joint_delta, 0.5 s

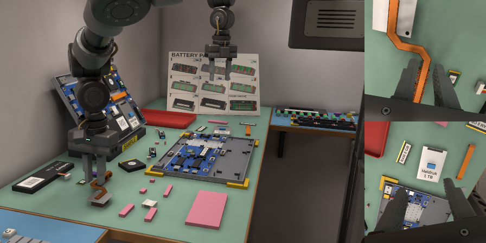R joints 100 49 -117 131 -71 -7 44, 388 -317 1026, 0 0 -100, -82 -58 0, 51. L joints 79 29 -119 77 -54 -2 49, 546 294 850, 1 0 -100, 100 0 1, 23. Torso joints 870. Base. Camera 95 987 1222, 30 -91 -27, -95 -32 3

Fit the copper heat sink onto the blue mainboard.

L504502501505496500502482 B500500500
